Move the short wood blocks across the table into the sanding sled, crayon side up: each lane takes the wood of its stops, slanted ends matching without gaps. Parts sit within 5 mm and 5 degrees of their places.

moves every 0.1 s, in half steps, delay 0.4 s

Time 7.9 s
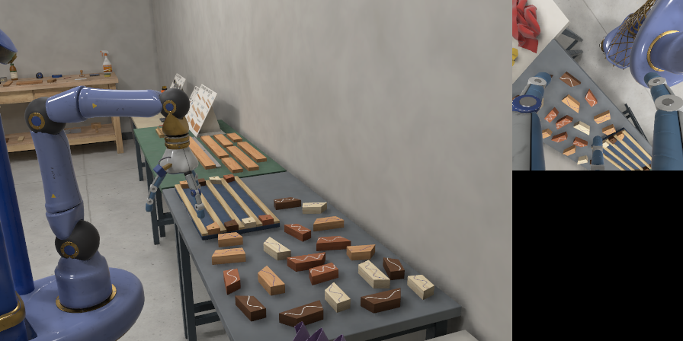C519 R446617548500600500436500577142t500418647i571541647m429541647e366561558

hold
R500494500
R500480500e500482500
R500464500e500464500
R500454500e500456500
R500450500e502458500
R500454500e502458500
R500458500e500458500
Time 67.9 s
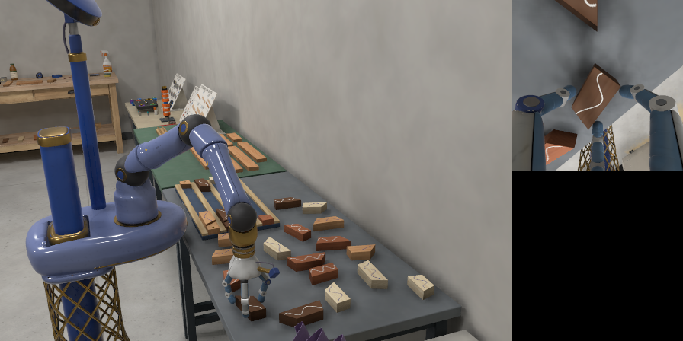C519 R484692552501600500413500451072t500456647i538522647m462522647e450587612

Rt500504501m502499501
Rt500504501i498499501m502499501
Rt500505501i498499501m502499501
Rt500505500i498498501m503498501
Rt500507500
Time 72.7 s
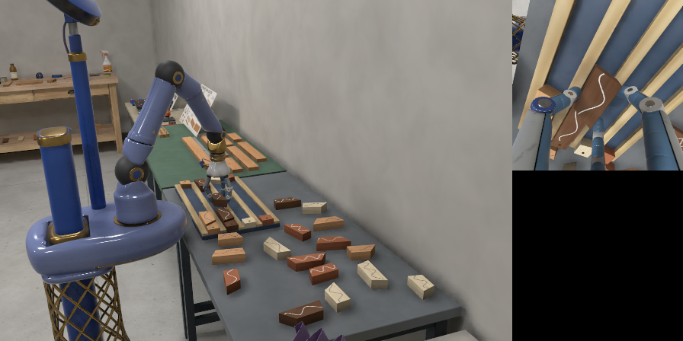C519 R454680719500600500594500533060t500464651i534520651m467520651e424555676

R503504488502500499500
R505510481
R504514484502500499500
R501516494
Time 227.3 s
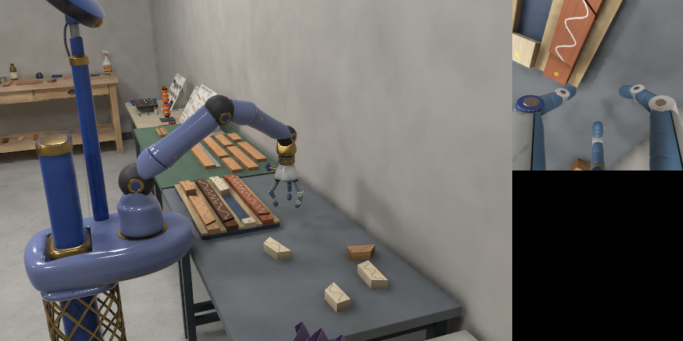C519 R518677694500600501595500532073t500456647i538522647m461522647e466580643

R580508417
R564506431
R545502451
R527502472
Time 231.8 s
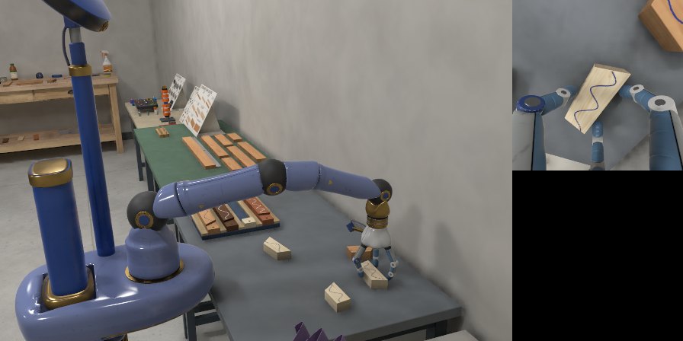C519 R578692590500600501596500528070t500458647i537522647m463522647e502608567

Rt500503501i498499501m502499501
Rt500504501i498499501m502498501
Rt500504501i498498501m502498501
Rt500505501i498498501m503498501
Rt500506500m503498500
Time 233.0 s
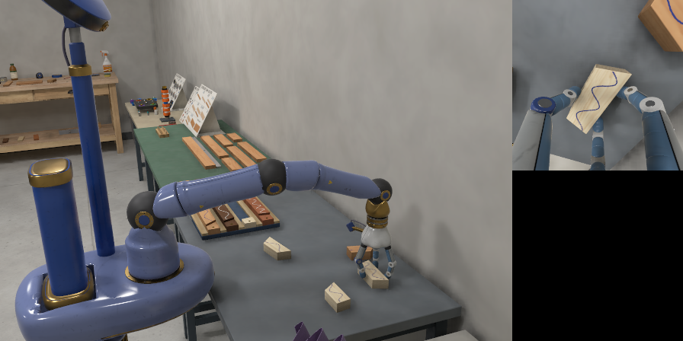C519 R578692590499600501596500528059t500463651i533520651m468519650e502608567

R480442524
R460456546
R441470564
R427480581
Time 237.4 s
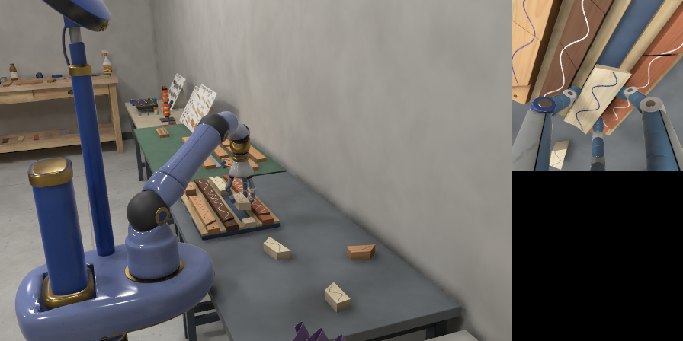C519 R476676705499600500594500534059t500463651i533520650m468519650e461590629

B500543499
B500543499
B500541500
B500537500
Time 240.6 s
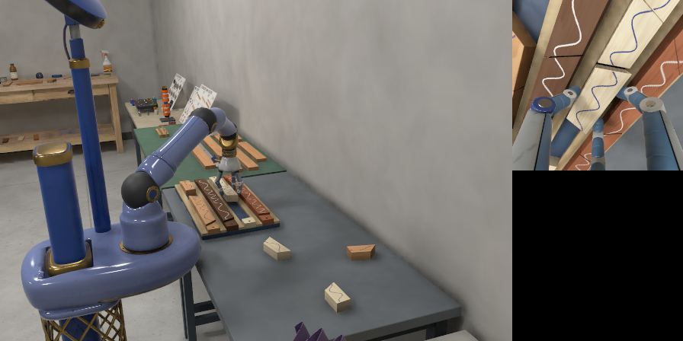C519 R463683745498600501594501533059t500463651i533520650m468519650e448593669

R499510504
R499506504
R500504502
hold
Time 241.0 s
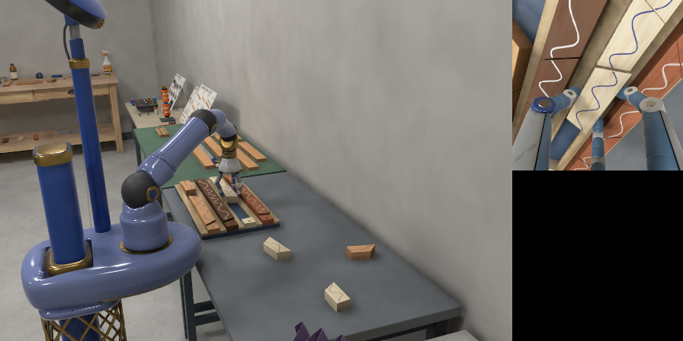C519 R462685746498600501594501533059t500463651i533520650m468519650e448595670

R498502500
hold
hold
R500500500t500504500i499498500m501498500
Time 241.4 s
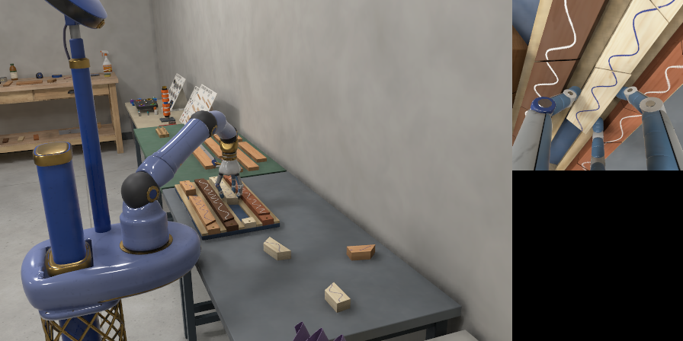C519 R462687747498600501594501533059t500463651i532520650m468519650e448596671

Rt500501500i500499500m500499500
Rt500499500i501500500m499500500
R500498500t500499500i501500500m499501500
R502492500t500498500i502501500m498501500
R504484501t500497499i503501499m497501499
R502476500t500495498i504502499m496502499
R500472498t500496497i504501498m495502498
R505468487t500495497i506502497m493503498
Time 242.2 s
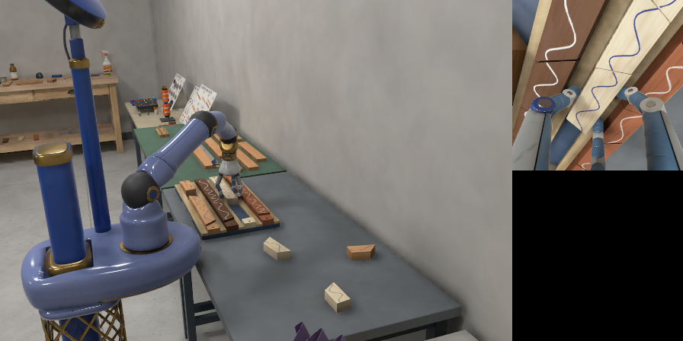C519 R462688747498600501594501533061t500462651i533521651m467520650e448596671

R513470472i504501497m496502498
R525476448t500499499i501500499m499500499
R535484422498500501500t500501499i499499499m502499499
R546490402
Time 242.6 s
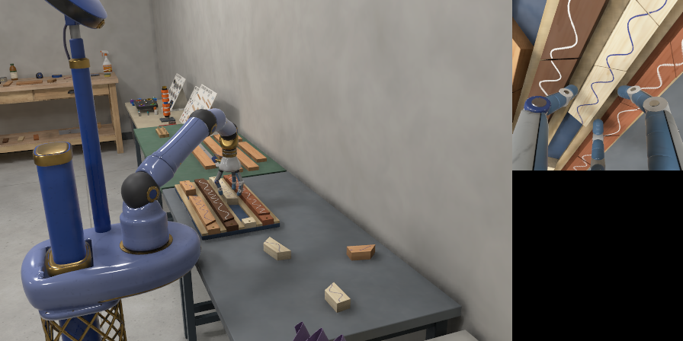C519 R463683747498600501594501533069t500457649i536522649m463522649e448594670

R551494391e529444423
R553496385e528450420
R553496383498500500500e521454423
R553498385
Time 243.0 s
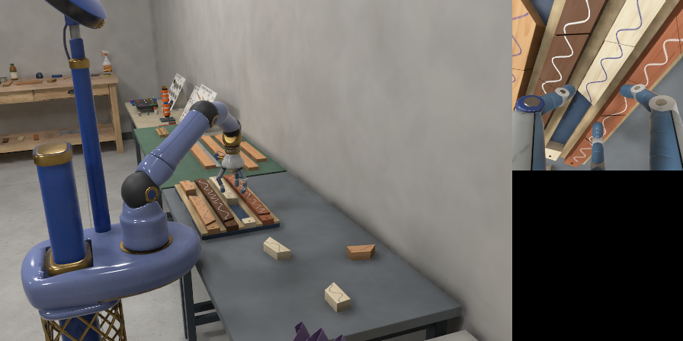C519 R468678736498600501594501533075t500455647i539523647m460523647e451585662

R553500383
R553500383
R553498383
R553498385
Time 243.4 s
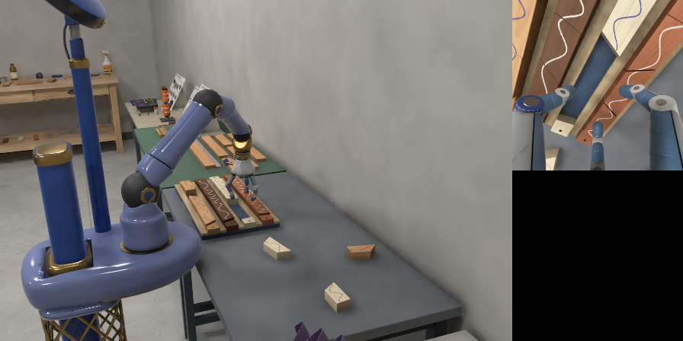C519 R479677712499600501594501534073t500456647i538522646m462523646e456573645

R553500385
R553500385498498500500e508490434
R551500385
R551502385
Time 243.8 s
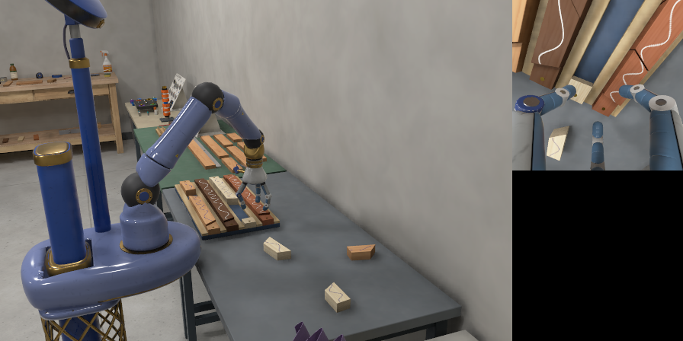C519 R490677687499600501594501534073t500456647i538522646m462523646e458566630

R553502385
R553504383
R550504387
R550506387
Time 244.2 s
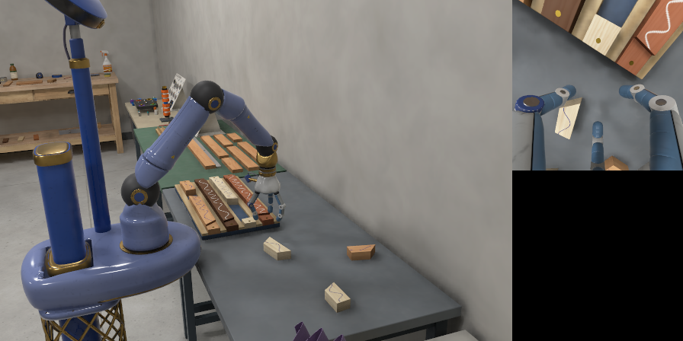C519 R501677662499600501594501535073t500456647i538522646m462523646e459563615

R553506385
R553506383e514520444
R553504385e514522442
R553504385e515524446
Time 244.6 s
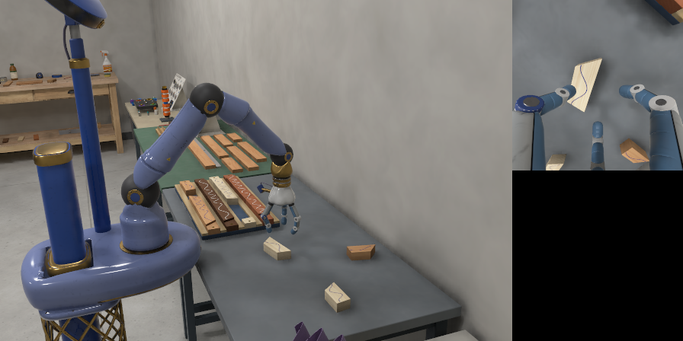C519 R513678638499600501594501535073t500456647i538522646m462523646e460563604

R550506387e516528450
R551506385e516534450
R553504385e516538450
R552504387499500498500e518544453
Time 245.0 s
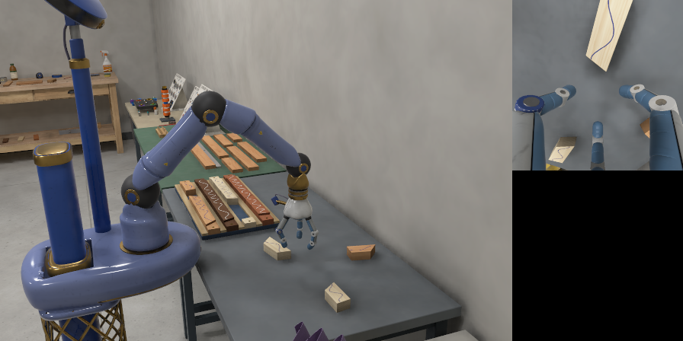C519 R524679613499600501594501534073t500456647i538522646m462523646e463568591

R550504387e519548455
R542502401e517546463
R536500418e517542471
R526500445
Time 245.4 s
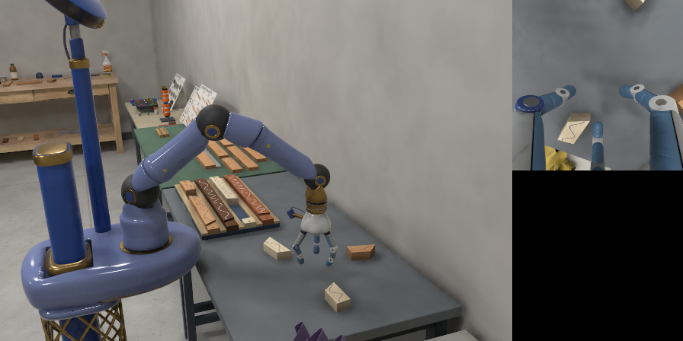C519 R534680591499600501594501534073t500456647i538522646m462523646e467575580

R516500467
R508500485
hold
R500500500498500500500
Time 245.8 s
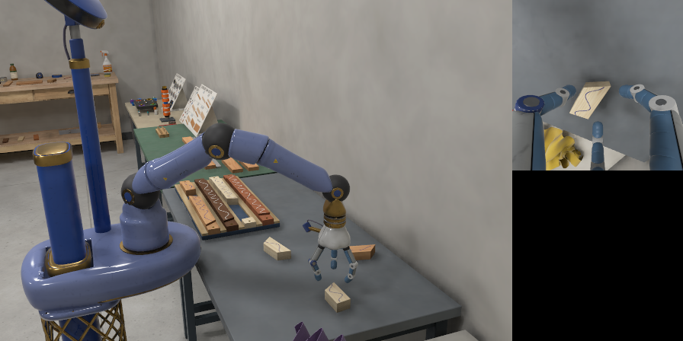C519 R545681567499600501594500535073t500456647i538522646m462523646e471586572

hold
R500502502
R501520502
R503540503500498500500
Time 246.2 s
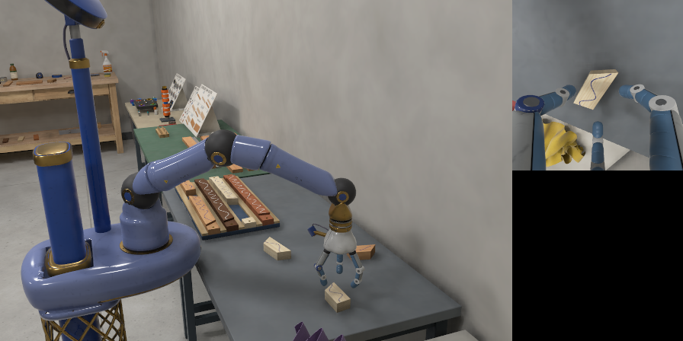C519 R547681562500600501594500535073t500456647i538522646m462523646e472588570

R504546501
R502540500
R500528500
R500518500
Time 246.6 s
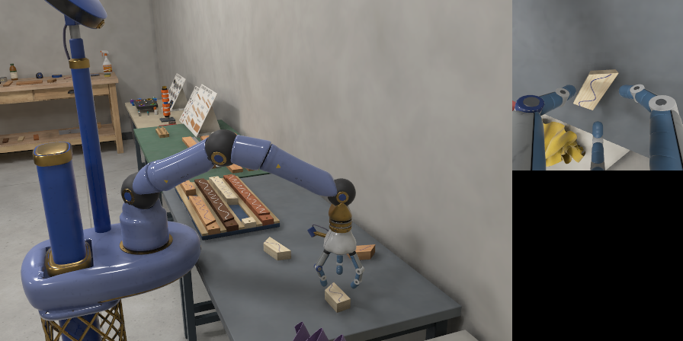C519 R547682562500600500594500535073t500456647i538522646m462523646e473589570

hold
hold
hold
Rt500504501i498499501m502498501
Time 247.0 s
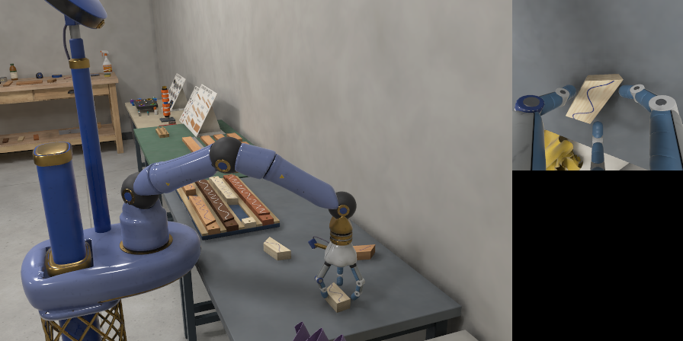C519 R548691563499600500594501535073t500456647i538522646m462523646e475594570

Rt500503501
Rt500503501i498499501m502498501
Rt500503501i498499501m502499501
Rt500503501i498499501m503499501
Rt500503501i498499501
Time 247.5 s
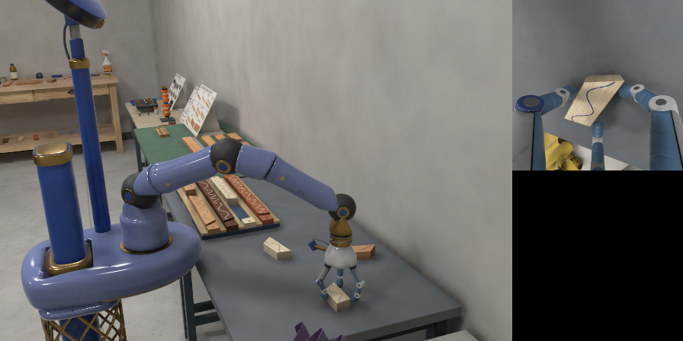C519 R548692563500600500594500535072t500456647i538522647m462522647e475594570

Rt500504501i498499501m502499501
Rt500504501i498499501m502499501
Rt500504501i498498501m502498501
Rt500504501i498498501m502498501
Rt500505501m502498501
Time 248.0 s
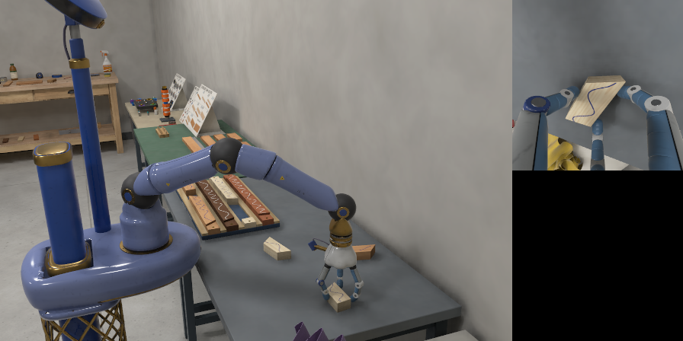C519 R548692563500600500594500535063t500461649i535520648m466520648e475594570

Rt500506500i498497501
R500500500m503497500
R500490500i498496500m503496500
R500476502
R500456500
R500442502
R493438513
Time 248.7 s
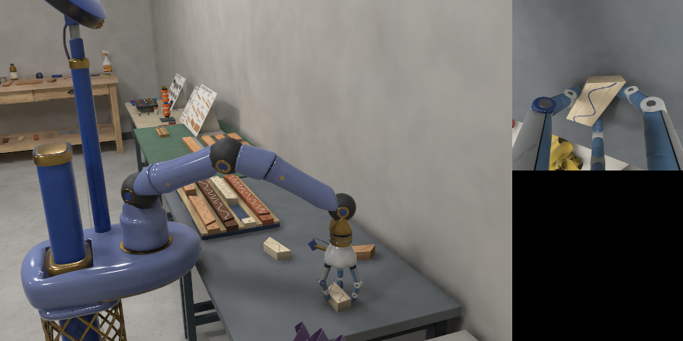C519 R548692563500600500594500535060t500463651i534520651m467520650e475594570

R485442527
R473456553
R462472579e472448524
R451482601
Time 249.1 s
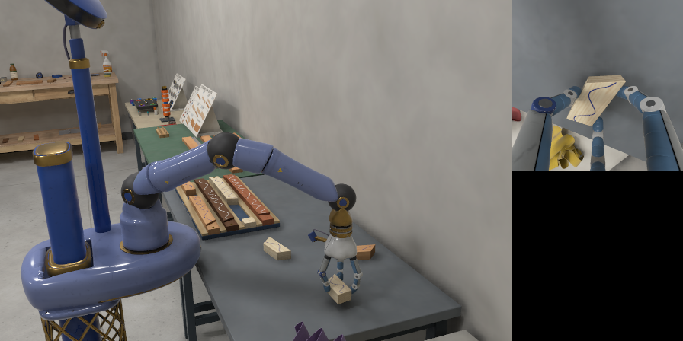C519 R548683563500600500594500535060t500463651i534520651m468519651e473589571

R444486614
R440492619501502502500
R440496621
R440500621
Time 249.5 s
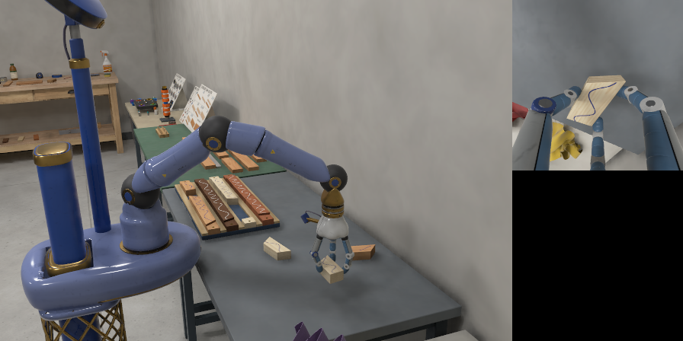C519 R542674574500600500594500535060t500463651i534520651m468519651e468579575

R440500619
R440500619
R441500617e485480546
R442502620500500500500e487484546
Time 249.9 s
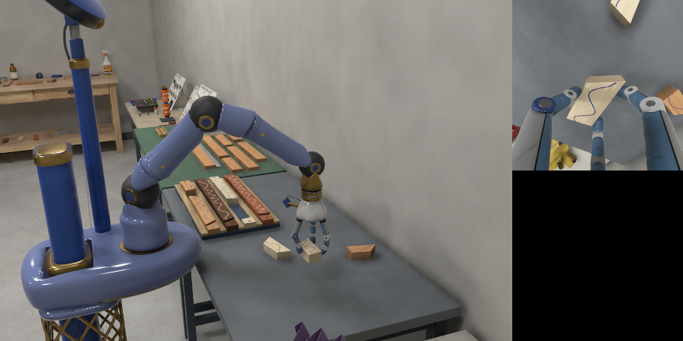C519 R530672599500600500594500535060t500463651i534520651m468519651e461568586

R442502622
R442504620
R440506619502500500500
R440506619
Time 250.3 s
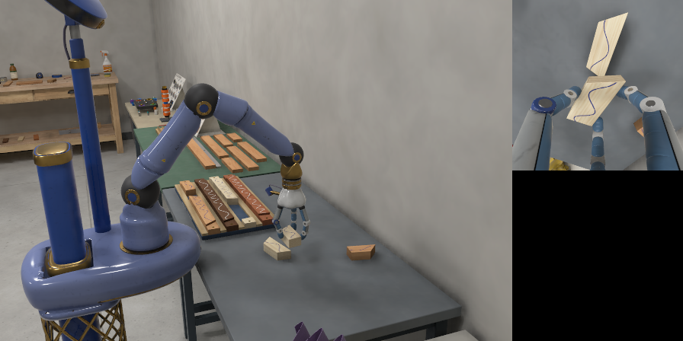C519 R517673624500600499594501535060t500463651i534520651m468519651e457562597

R440506619
R441506617
R440506619e504516561
R443506618500502500500e503520563
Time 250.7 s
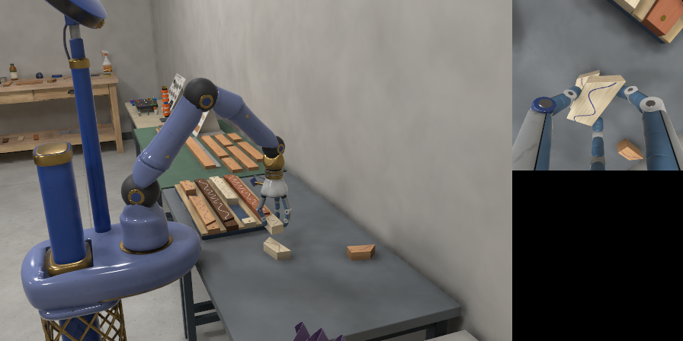C519 R504674650500600499594500534060t500463651i534520651m468519651e455560609

R443506616e499522565
R448504605
R457502582
R470500556
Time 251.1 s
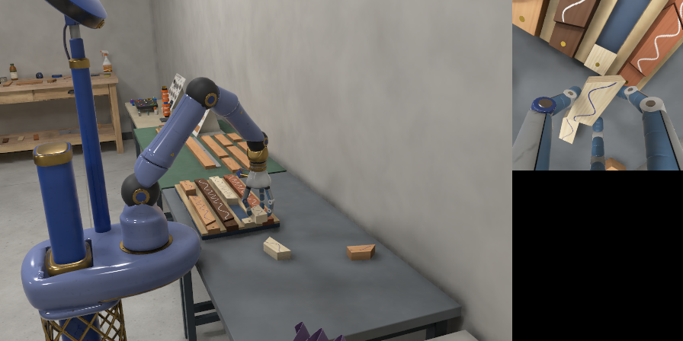C519 R493675672500600499594500534060t500463651i534520651m468519651e455562623

R481500535
R492508517
R499520504
R500526500
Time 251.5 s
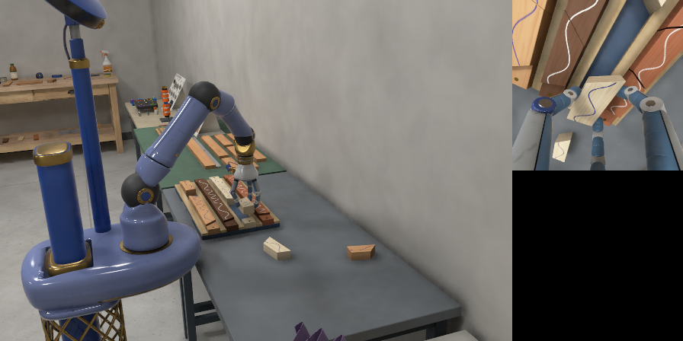C519 R480676698500600498594501533060t500463651i534520651m468519651e455567637

R500526498
R500516500
hold
hold
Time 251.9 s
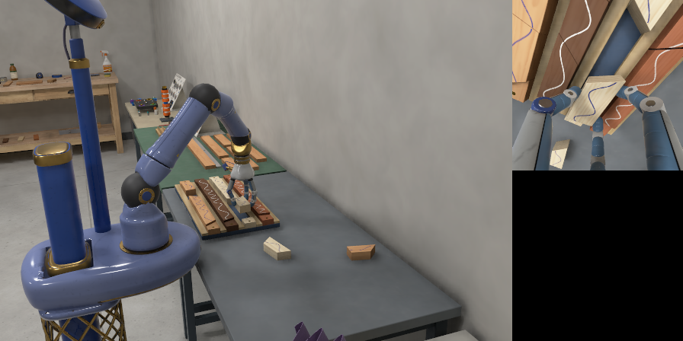C519 R477678702500600499594501533060t500463651i534520651m468519651e455569640

R500498498
hold
hold
R503504488502500499500
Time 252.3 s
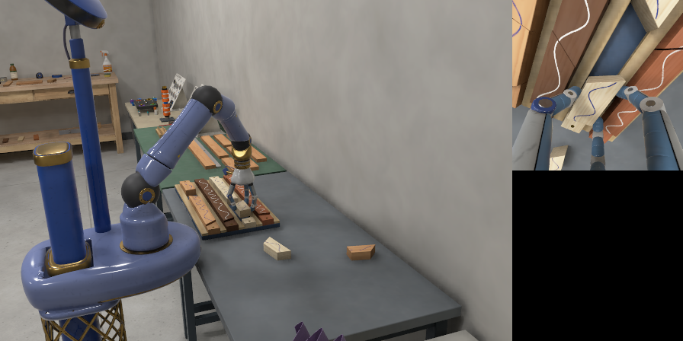C519 R477682703500600499594501533060t500463651i534520651m468519651e456571641

R507510481
R506514485
R501516494
R501514496
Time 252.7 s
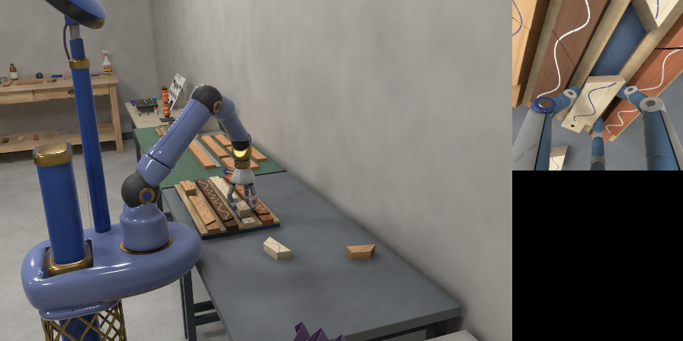C519 R478682702500600499594500533060t500463651i534520651m468519651e456571641

R502510492
R501508494
R500506498
hold
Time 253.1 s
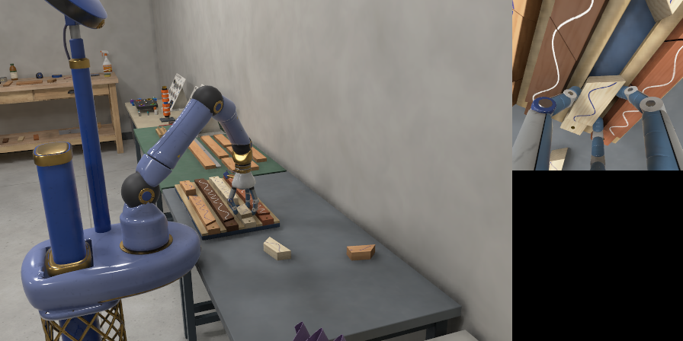C519 R478685700500600500594500533059t500463651i534520651m468519651e456571640

hold
hold
Rt500503500i499498500m501498500
Rt500501500i500500501m499500500
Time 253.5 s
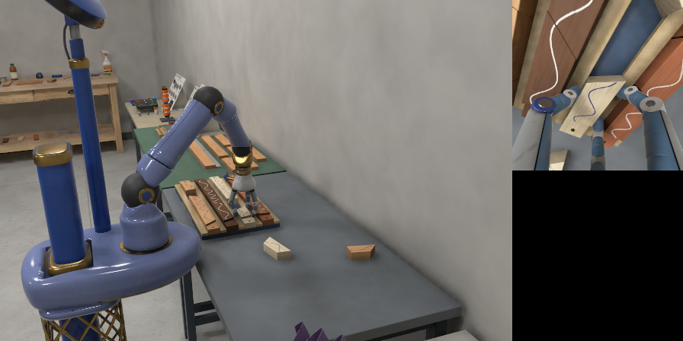C519 R479687699500600500594500533059t500463651i534520651m468519651e457571641

Rt500499500i501500500
R502498500t500498499i501501499m498501499
R502492500t500498499i502501499m497501499
R502484500t500497499i503501499
R502476500t500496498i503501498m497501498
R502472499t500496497i504502497m496501497
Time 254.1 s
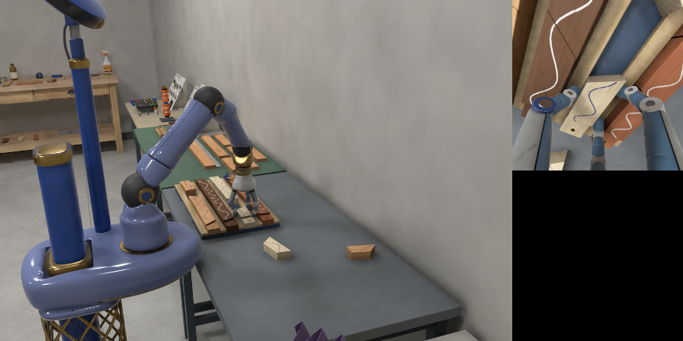C519 R479687699500600500594500533061t500462651i534520651m468520651e457571641

R505472487t500495497i506503497m494503497
R513472472500498500500t500497498i503502498m496502498
R523476446500494502500t500499499i500500499m498501499
R535482422500492502500t500501500i498499500m500499500e506478442
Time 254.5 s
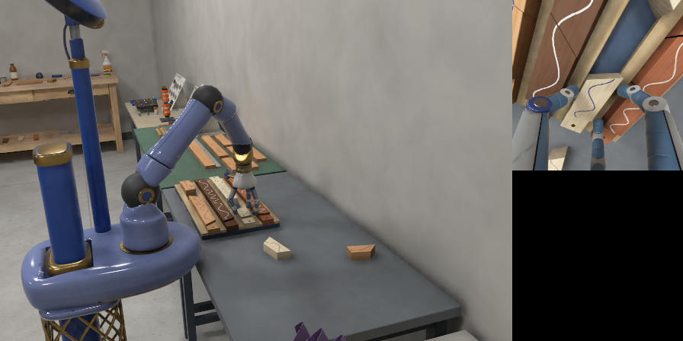C519 R479684699500600500594500533067t500458650i537521650m466521649e456570640

R545490400500490500500m501499500e508480432
R551496385500488500500t500501500
R551502383498488501500
R553508383498488501500
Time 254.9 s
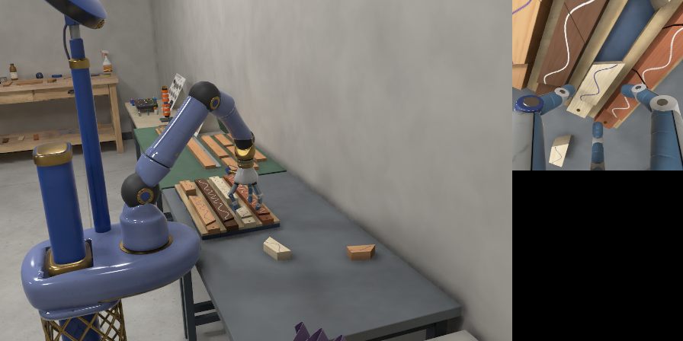C519 R482678693500600500594500535075t500454647i540523647m461523646e455566634

R554512381498488500500
R551514385498488500500
R545512398498490500500
R537510414500492500500e512508451
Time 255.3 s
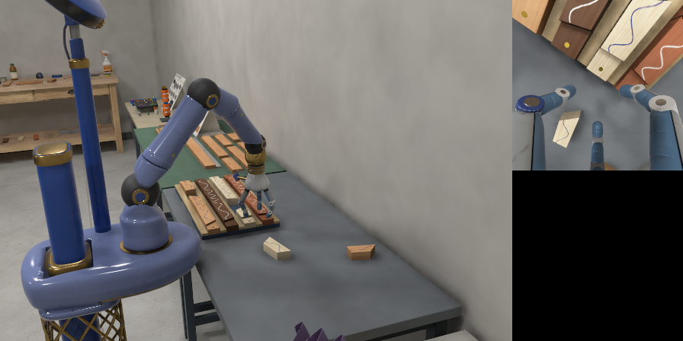C519 R492677670500600501590500543073t500456647i539522647m462522646e456562619

R524504442500494500500e507506465
R515500464e503504480
R508500485
R503500495498500500500
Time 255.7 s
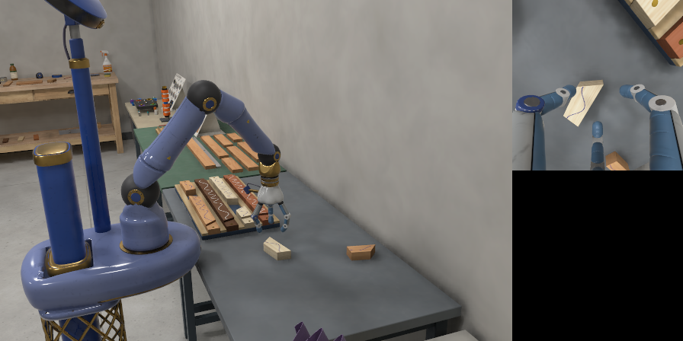C519 R503680645500600500586500551073t500456647i539522647m462522646e458562606

hold
hold
R500522502
R501544502502498500500
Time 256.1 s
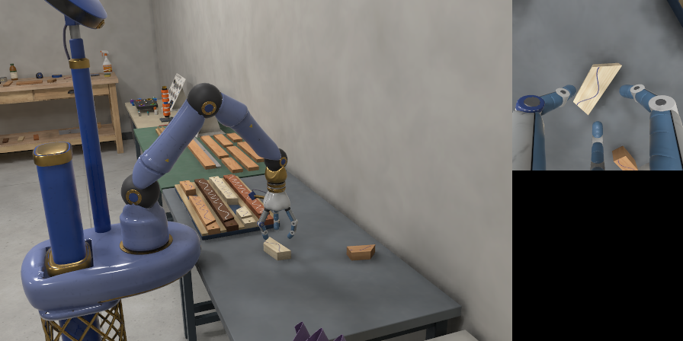C519 R507681637500600501585500553073t500456647i539522647m462522646e459563601

R502548500
R500540500
R498528501500500500500
R500518500
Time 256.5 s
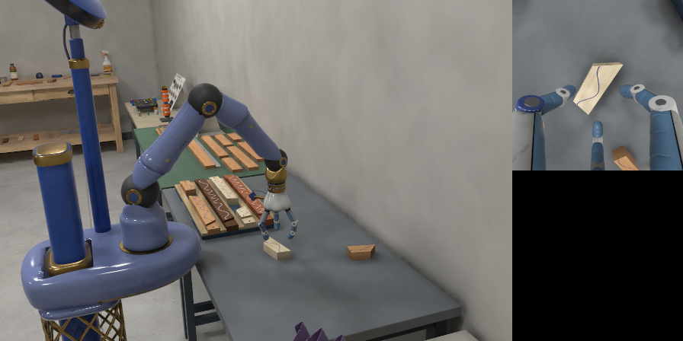C519 R507682637500600500585500553073t500456647i539522647m462522646e460564601

hold
hold
hold
Rt500504501i497498501m502499501
